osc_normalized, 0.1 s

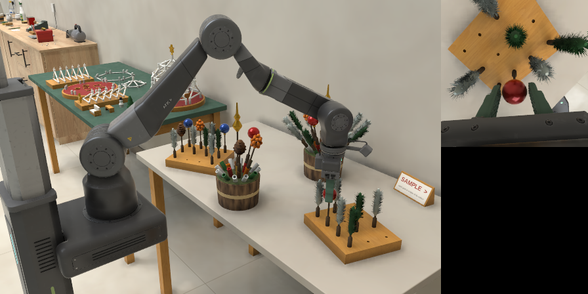R 566 -361 139, 0 -1 -100, -79 -61 1, 46. Base. Camera -312 -1103 756, 52 76 -39, 82 -57 -3

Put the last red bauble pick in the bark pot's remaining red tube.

[0.000, 0.000, 0.000, 0.000, 0.000, 0.000, 0.32, 0.000, 0.000, 0.000]
